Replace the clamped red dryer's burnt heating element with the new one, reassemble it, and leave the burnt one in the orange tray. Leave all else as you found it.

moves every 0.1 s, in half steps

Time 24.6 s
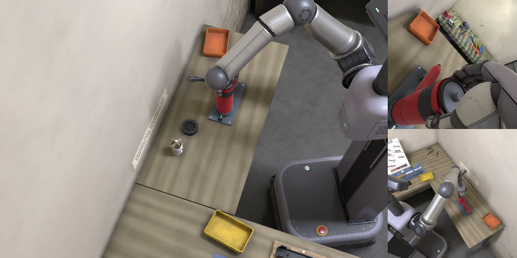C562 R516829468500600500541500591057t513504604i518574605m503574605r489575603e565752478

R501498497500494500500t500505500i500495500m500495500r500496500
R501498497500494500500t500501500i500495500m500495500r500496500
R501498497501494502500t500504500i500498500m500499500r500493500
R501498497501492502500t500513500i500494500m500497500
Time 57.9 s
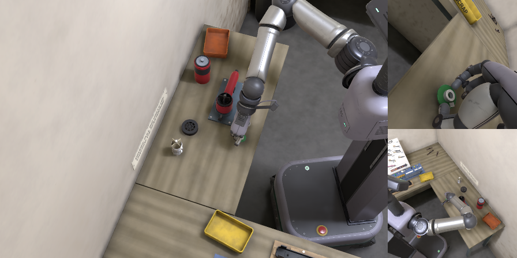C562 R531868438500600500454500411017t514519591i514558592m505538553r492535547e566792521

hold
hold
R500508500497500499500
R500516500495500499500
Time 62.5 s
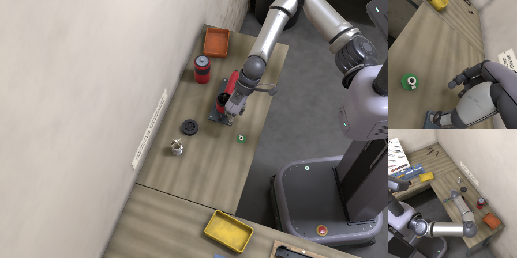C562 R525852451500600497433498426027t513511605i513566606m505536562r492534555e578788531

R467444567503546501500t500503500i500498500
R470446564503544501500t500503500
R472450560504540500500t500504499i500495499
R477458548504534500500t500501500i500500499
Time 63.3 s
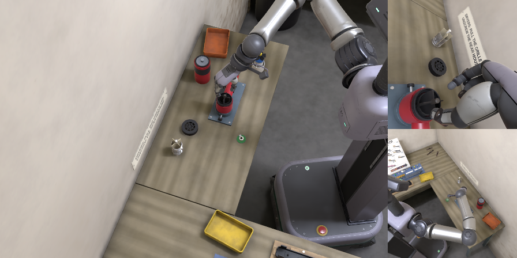C562 R517839467500600499410500456023t513515605i513564605m505536562r492534555e586788535

hold
hold
R501510497t500506500i500495500
R501522497
R501536497t500506500i500495500
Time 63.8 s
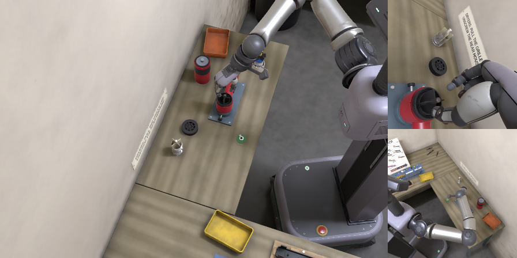C562 R517840467500600499410500456017t513519605i513560605m505536562r492534555e586788535

R501542497t500506500i500495500
R501538497t500502500i500497500
R501532497t500505499i500495499
Rt500502500i500498500
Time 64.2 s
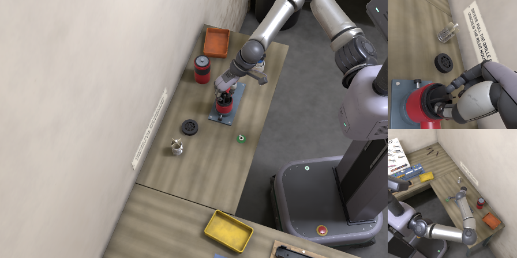C562 R517847467500600500410500456010t513523605i513556605m505536562r492534555e585790535

R502508499t500504499i500496499
Rt500508498i501493498m500500498r500500498
Rt499500500i500500501m500500501r500500501
R499502498m500500501r500500501
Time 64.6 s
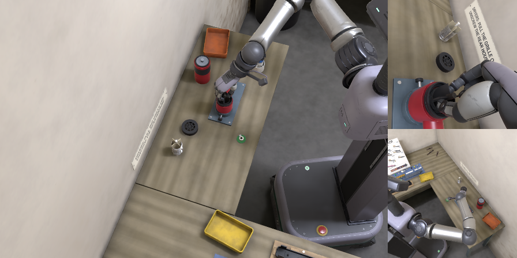C562 R517848467500600500410500456003t513529604i513551605m505536561r492534554e585790535

Rt500501501i499504501
Rt500503501
Rt500504500
Rt500505500
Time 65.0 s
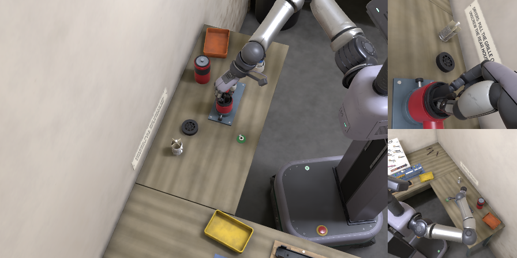C562 R517848467500600500410500456002t512530605i513553605m505536562r492534556e585790535

Rt500502500i500499500
Rt501511496i501490497m500500498r500500499
Rt502519492i503481493m500500497r500500497
Rt504527486i505476488
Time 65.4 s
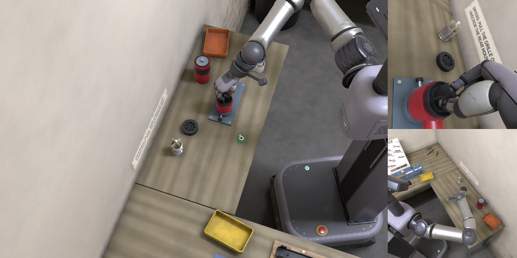C562 R517848468500600500410500456000t512533604i513548604m505536560r492534554e585790535

R500496496t504528484i505476487m500500497r500500498
R500484496t504529484i505475486r500500498
R500472496t504528484m500500497r500500498
R500458496r500500498
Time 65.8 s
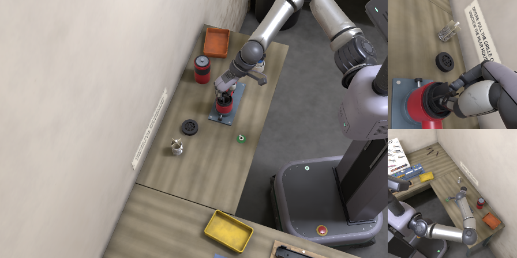C562 R517847467501600500410500456000t513535603i514548604m505537557r492534551e585790535

R501450497501500502500m500500497r500500498
R502450496e506498503
R502448496t504527484m500500498r500500498
R503460498
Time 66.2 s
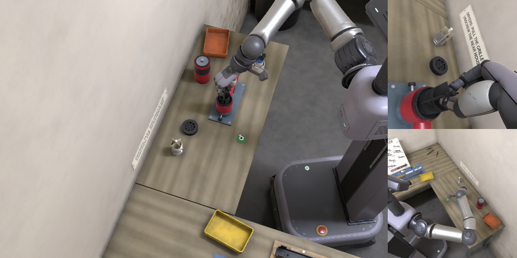C562 R517840467500600500410500456000t513535603i514548604m506537554r492534549e586789535

Rm500501498r500501498
hold
hold
hold
R501482497t503524487i504477487r499501499
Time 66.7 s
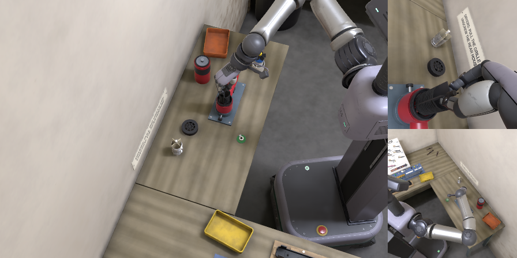C562 R517838467500600500410500456000t513535603i514548604m506538553r492535547e586788535

R502466499t503521489i504479489
R501448506t502519491i503482491
R499438519t502518491i503483492
R501450546t502517492i503484493
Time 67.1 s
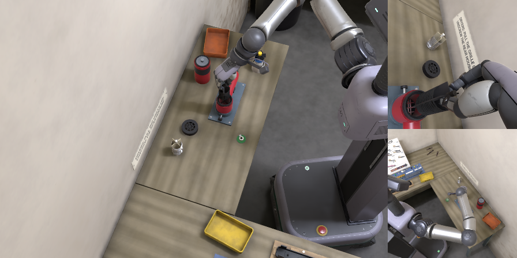C562 R517831469500600500410500456000t512535603i514548604m506538553r491536546e587787536

R497484575498500501500t502515493i503485493
R491506602t501509497i501491497
R490520616t501504499i500496499
R492526622t501505498i500495498
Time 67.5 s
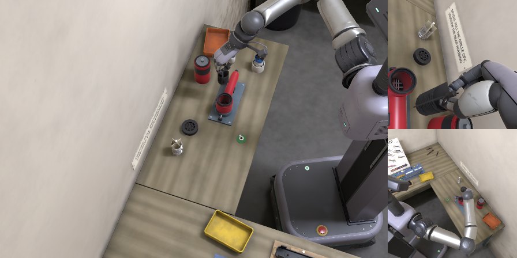C562 R516830484499600499410499456000t512534604i513549604m506538553r491536546e596794540

R492530622500500500500t502508497i501493497
R493530624t502510496i501491496
R493530624t502511496i502490496
R493530624498500501500t502513495i502489496
